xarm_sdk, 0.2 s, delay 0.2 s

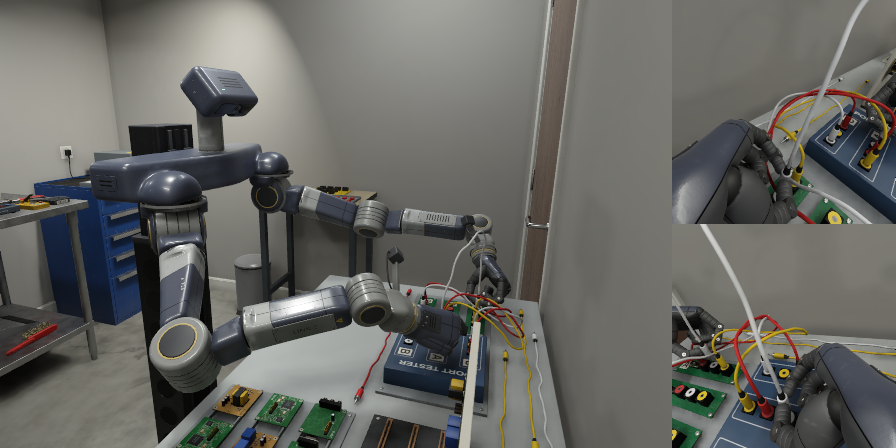R 616 -107 72, -3 74 -68, 100 4 0, 0, tips 17 37 106, 18 59 108, 7 44 68, -10 40 61, -20 38 55. L 679 69 61, -38 -63 -68, -85 52 0, 0, tips 17 -37 106, 19 -58 108, 6 -44 64, -9 -41 58, -20 -38 54. Base. Camera 684 -921 508, -32 91 -26, 94 33 0
right.set_servo_cartesian([615.5, -106.8, 71.8, -179.6, -47.5, 92.1])
right.set_gripper_position(0)
right.move_thumb(17.4, 36.7, 106.3)
right.move_index(18.5, 58.6, 107.8)
right.move_middle(6.6, 43.7, 68.0)
right.move_ring(-9.7, 39.7, 60.6)
right.move_little(-20.4, 37.9, 54.7)
left.set_servo_cartesian([679.4, 68.7, 61.4, -180.0, -47.1, -121.4])
left.set_gripper_position(0)
left.move_thumb(16.7, -36.9, 106.2)
left.move_index(18.8, -58.4, 108.0)
left.move_middle(6.2, -44.0, 64.4)
left.move_ring(-9.3, -40.9, 58.2)
left.move_little(-20.2, -38.1, 54.3)
base.move(0.0, 0.0, 0.0)

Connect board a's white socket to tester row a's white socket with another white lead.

right.set_servo_cartesian([615.8, -105.4, 72.0, -181.0, -46.4, 93.1])
right.move_thumb(21.5, 62.0, 87.3)
right.move_index(24.4, 33.6, 88.9)
right.move_middle(6.5, 43.7, 68.6)
right.move_ring(-9.9, 40.0, 60.4)
right.move_little(-19.8, 37.8, 54.6)
left.set_servo_cartesian([678.3, 68.8, 58.4, -180.6, -46.7, -120.9])
left.set_gripper_position(3)
left.move_thumb(21.3, -61.8, 86.8)
left.move_index(24.6, -32.5, 87.2)
left.move_middle(6.1, -43.5, 66.0)
left.move_ring(-9.5, -41.1, 57.8)
left.move_little(-20.1, -37.7, 54.5)
base.move(-0.1, 0.0, 0.0)
